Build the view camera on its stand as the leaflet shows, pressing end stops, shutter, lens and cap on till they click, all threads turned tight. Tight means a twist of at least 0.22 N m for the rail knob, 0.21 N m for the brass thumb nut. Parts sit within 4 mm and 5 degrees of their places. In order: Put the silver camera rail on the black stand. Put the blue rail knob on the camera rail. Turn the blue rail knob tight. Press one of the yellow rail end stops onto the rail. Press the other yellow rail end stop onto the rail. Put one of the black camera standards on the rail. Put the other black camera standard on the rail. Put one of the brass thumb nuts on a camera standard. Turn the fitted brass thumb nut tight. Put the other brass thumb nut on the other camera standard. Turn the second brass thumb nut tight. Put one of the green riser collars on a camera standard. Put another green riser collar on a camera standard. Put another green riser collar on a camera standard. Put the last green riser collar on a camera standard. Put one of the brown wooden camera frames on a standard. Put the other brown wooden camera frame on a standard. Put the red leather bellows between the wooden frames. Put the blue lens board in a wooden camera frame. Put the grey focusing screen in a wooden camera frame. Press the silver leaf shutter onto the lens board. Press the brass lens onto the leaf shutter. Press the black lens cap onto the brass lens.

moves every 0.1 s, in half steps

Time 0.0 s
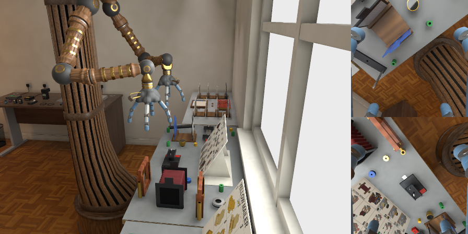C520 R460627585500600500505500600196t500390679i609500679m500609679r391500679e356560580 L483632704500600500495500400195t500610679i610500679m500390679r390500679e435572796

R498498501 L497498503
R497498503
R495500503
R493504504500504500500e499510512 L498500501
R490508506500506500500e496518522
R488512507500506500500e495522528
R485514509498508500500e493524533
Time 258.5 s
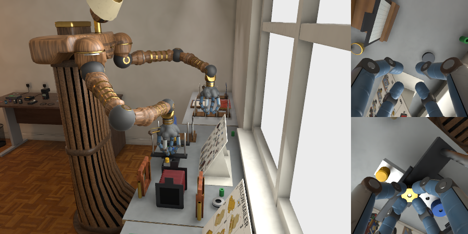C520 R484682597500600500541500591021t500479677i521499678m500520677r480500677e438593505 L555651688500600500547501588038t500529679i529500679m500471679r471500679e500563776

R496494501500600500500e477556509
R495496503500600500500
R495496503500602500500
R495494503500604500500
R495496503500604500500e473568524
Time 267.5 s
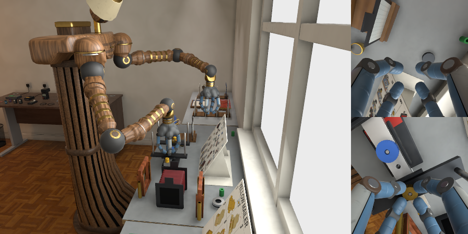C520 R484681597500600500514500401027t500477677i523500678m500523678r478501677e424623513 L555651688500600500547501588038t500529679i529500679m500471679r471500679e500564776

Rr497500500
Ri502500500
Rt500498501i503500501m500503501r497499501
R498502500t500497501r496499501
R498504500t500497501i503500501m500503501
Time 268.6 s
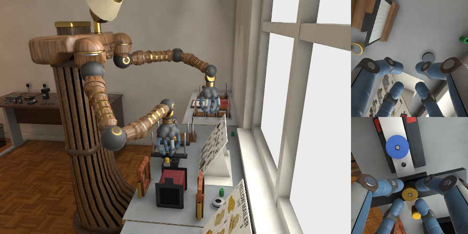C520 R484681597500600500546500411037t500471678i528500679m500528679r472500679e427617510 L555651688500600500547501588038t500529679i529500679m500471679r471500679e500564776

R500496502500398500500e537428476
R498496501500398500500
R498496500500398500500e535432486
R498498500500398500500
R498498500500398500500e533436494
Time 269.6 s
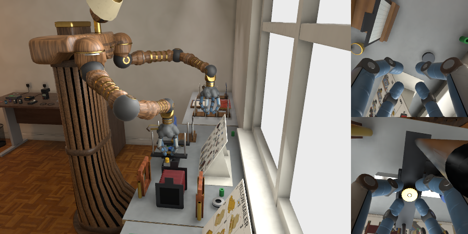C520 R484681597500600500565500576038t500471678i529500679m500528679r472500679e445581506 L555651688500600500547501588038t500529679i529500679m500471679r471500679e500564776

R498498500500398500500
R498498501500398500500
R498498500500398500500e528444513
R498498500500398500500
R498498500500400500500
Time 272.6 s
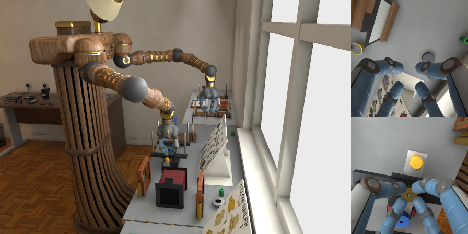C520 R484682597500600500433500574022t500479677i521498678m501520677r480501677e452566509 L555651688500600499547501588038t500529679i529500679m500471679r471500679e500564776

R496496499500602500500i473505482m497475484r526495483e480548491
R496496499500602500500
R496496501500600500500
R496496499500600500500
R496496499500602500500e476554496
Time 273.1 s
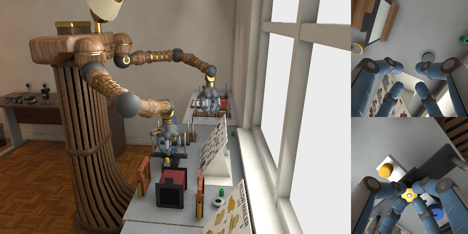C520 R484682597500600500524500597022t500479677i521499677m501520677r479501677e444581506 L555651688500600500547501588038t500529679i529500679m500471679r471500679e500564776

R496496501500602500500
R496496501500600500500
R496496501500602500500e474558504
R496496501500602500500
R496496501500600500500i473505482m497474483r526494483
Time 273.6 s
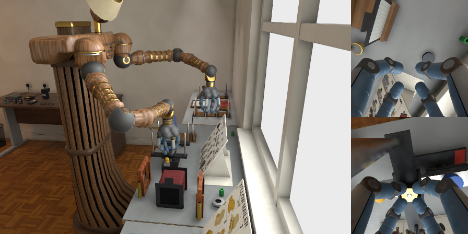C520 R484682597500600500594500535022t500479676i521500677m501520677r480501677e436598506 L555651688500600500547501588038t500529679i529500679m500471679r471500679e500563776

R496496501500600500500t500515491i474503483m497475484r525496484e471562509
R496496501500592500500t500507496i487502493m498487493r512497493
R496496501500576500500t500499500i500499500m501500500r500501500
R496496501500548500500i501500500m500501500r499500500
R498496501500520498500t500499500i501500500m500501500r499500500
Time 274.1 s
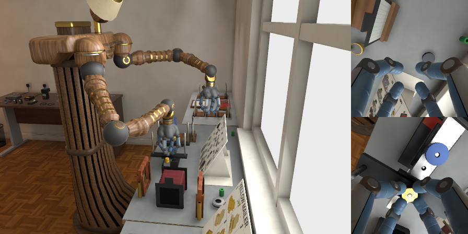C520 R484682597500600500592500461025t500478677i523499678m502523678r478501678e429612509 L555651688500600500547501588038t500529679i529500679m500471679r471500679e500564776

Rt500498500i501501499m499501499r498499500
R498498501500500500500t500497500i501500499m499501499r498500500
Rt500498500
R498500500500474500500t500500499i501500500m500501500e514476493
R498498500500432500500t500500501i502500500m500502500r498500500
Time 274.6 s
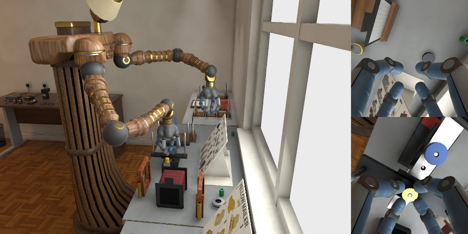C520 R484682597500600500594500466029t500475677i524499677m500524677r476501678e430611508 L555651688500600500547501588038t500529679i529500679m500471679r471500679e500564776

R498498500500408500500i502500501m500502501r498500500
R498498501500402500500t500499501e535436491
R498500501500404500500t500498501i502500501m500502501r498500501
R498500500500404500500t500498501m500502501r498499501
R498498500500412500500t500504501i495501501m500496501r504499501e529446499
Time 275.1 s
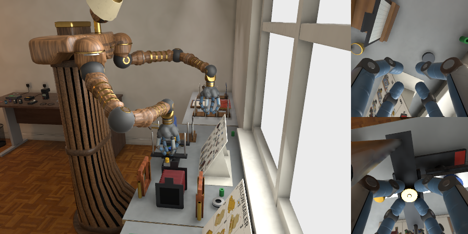C520 R484682597500600500585500553033t500474678i527499678m500527678r474501678e438594505 L555651688500600500547501588038t500529679i529500679m500471679r471500679e500564776

R498498500500428500500t500510501i489501501m500490501r510499501
R498498501500456500500t500503499i495500498m500495498r505500498
R498500500500482500500t500509494i486500491m500485491r515500491
Rt500517488i476499483m500475483r526501482
Rt500520488i472499482m500471482r530501481
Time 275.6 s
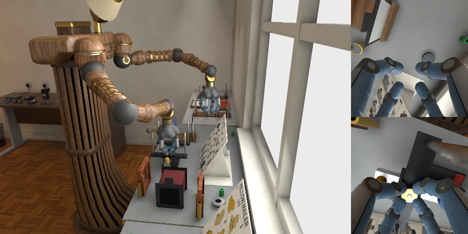C520 R484682597500600500560500580022t500480677i520500677m500521677r479499677e442588505 L555651688500600500547501588038t500529679i529500679m500471679r471500679e500564776

Rt500516491i477499486m500476486r524501485
Rt500512493i482499490m500481489r519501489
R498494501
R498492501
hold
Rt500514492i479499488m500478487r523501487
Rt500516490i476499485m500475485r525501484
Rt500518489i473499483m500473483r528501482
R498492501500508500500
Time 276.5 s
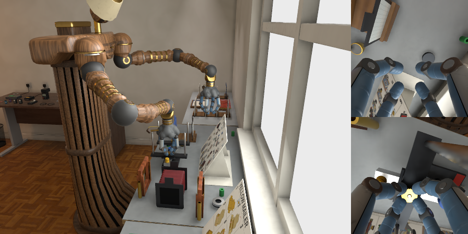C520 R484682597500600500560500580022t500480677i520500677m500521677r479499677e441588505 L555651688500600500547501588038t500529679i529500679m500471679r471500679e500564776

R498492501500536500500
R498492501500562500500e487530501
R498492501500574500500e483538502
R498492501500574500500e483540504
R498492501500562500500
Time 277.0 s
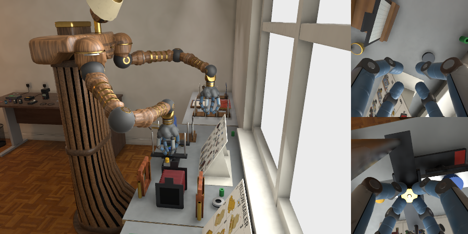C520 R484682597500600500593500538021t500480677i520500677m500521677r479500677e437597506 L555651688500600500547501588038t500529679i529500679m500471679r471500679e500564776

R498492501500550500500
R498492501500544500500
R498492501500544498500
R498492501500546498500
R498492501500546500500
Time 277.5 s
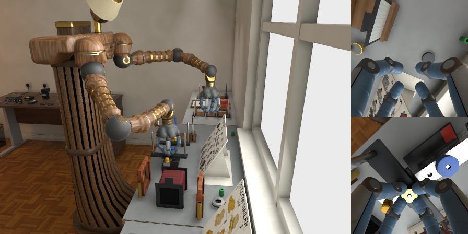C520 R484682597500600501600500493021t500480677i520500677m501521677r479500677e432606507 L555651688500600500547501588038t500529679i529500679m500471679r471500679e500564776

R498492501498544500500e496522509
R498492501498544500500m498473483e496520507
R498492501500546500500e492526508
R498492501500546500500e489530510
R498492501500544500500e489528512
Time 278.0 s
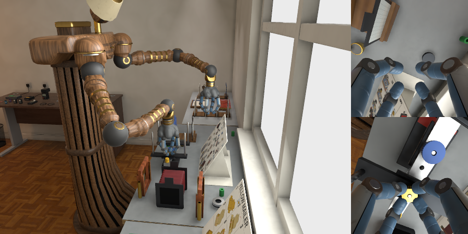C520 R484682597500600500588500452022t500480677i520499677m502521677r479501677e429614509 L555651688500600500547501588038t500529679i529500679m500471679r471500679e500564776

R498492501500542500500e489528512
R498492501500532500500i473502483m495473483r528497482e494520509
R498492501499522498500
R498492501498516500500
R498492501500516500500
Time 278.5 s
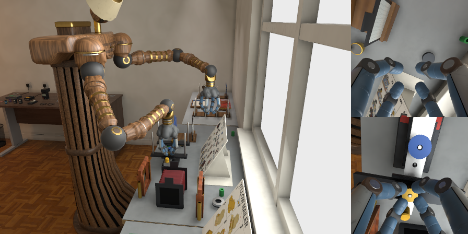C520 R484682597500600500572500430022t500480677i521498678m503521677r480502677e426619511 L555651688500600500547501588038t500529679i529500679m500471679r471500679e500564776

R498498501500496498500i473504483m493473483r527495483
hold
hold
hold
Ri473504483m493473483r527495483
R498498501500504500500
